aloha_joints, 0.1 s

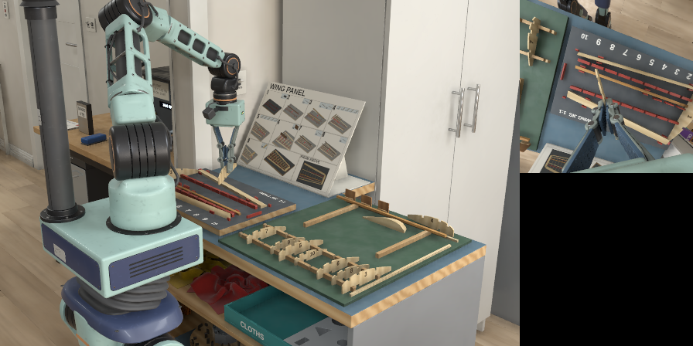R joints -67 47 -50 92 40 60 -29, 474 299 123, 0 -1 -100, -58 82 -1, 2. Torso joints 430. Base. Camera -592 -1081 701, 62 72 -33, 76 -65 -1
[-1.178, 0.823, -0.872, 1.606, 0.694, 1.053, -0.510, 0.01, 0.430, 0.000, 0.000, 0.000]

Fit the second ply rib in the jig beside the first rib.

[-1.231, 0.891, -0.892, 1.497, 0.741, 1.112, -0.260, 0.00, 0.430, 0.000, 0.000, 0.000]
